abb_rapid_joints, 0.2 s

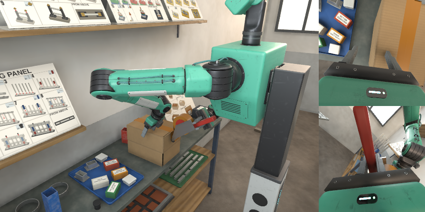R joints 5 41 -62 128 108 -25 40, 244 48 1079, -5 100 0, 57 3 82, 22. L joints 88 38 -125 127 37 -69 111, 475 159 1008, 45 1 -90, 6 -100 2, 80. Torso joints 835. Base. Camera -259 976 1619, 58 -72 -39, -78 -63 1
T_ROB_R: MoveAbsJ [5.3,41.3,-61.9,128.0,107.8,-24.8,40.2], vmax, fine, tool0;
T_ROB_R: g_MoveTo 21.9;
T_ROB_L: MoveAbsJ [87.8,37.7,-125.0,126.8,36.5,-69.1,111.3], vmax, fine, tool0;
T_ROB_L: g_MoveTo 80.2;
Set_torso [835.0];
Set_base [0.0,0.0,0.0];

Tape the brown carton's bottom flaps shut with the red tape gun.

T_ROB_R: MoveAbsJ [8.3,40.9,-62.1,127.0,109.2,-24.9,45.6], vmax, fine, tool0;
T_ROB_R: g_MoveTo 0.0;
T_ROB_L: MoveAbsJ [87.5,36.9,-125.4,126.0,37.2,-69.5,110.9], vmax, fine, tool0;
Set_base [0.0,0.1,0.0];
